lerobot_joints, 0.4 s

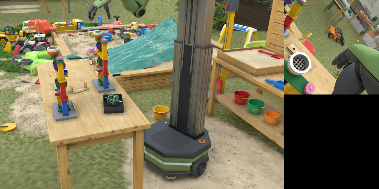R joints 7 23 128 -103 16, 451 -303 429, -7 -22 -97, 96 -29 0, 96, tips 15 -12 123, 21 105 125, 4 106 125, -13 106 121. Torso joints 937. Base. Camera 1552 1247 776, -62 -66 -42, -73 68 1
{"j1.pos": 7.2, "j2.pos": 23.0, "j3.pos": 128.2, "j4.pos": -103.3, "j5.pos": 16.1, "grip.pos": 100, "thumb_x.pos": 15.3, "thumb_y.pos": -12.5, "thumb_z.pos": 122.9, "index_x.pos": 20.9, "index_y.pos": 104.9, "index_z.pos": 124.5, "middle_x.pos": 4.1, "middle_y.pos": 105.9, "middle_z.pos": 125.5, "ring_x.pos": -12.9, "ring_y.pos": 106.5, "ring_z.pos": 121.3, "t1.pos": 936.7, "forward.pos": 0.0, "left.pos": 0.0, "turn_left.pos": 0.0}

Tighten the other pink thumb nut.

{"j1.pos": 8.3, "j2.pos": 21.3, "j3.pos": 131.3, "j4.pos": -105.5, "j5.pos": -1.8, "grip.pos": 100, "thumb_x.pos": 15.3, "thumb_y.pos": -12.6, "thumb_z.pos": 123.4, "index_x.pos": 20.8, "index_y.pos": 105.7, "index_z.pos": 124.5, "middle_x.pos": 4.1, "middle_y.pos": 106.0, "middle_z.pos": 125.3, "ring_x.pos": -12.9, "ring_y.pos": 106.7, "ring_z.pos": 121.2, "t1.pos": 936.7, "forward.pos": 0.0, "left.pos": 0.0, "turn_left.pos": 0.0}
